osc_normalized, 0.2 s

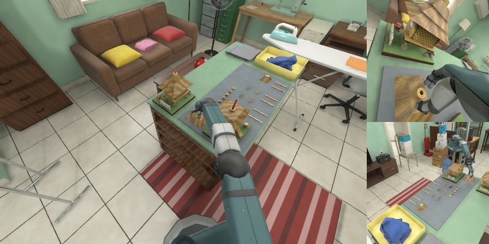R 233 775 68, 0 0 -100, 27 96 0, 45, tips 15 17 125, 24 76 125, 7 77 125. Base. Head 72 54. Camera -62 242 799, 20 55 -81, 95 -32 1

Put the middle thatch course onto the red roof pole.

[-0.006, 0.010, -0.044, 0.000, 0.000, 0.000, 0.07, 0.000, 0.000, 0.000, 0.000, 0.000, 0.000, 0.000, 0.000, 0.000, 0.000, 0.000, 0.000, 0.000, 0.000]
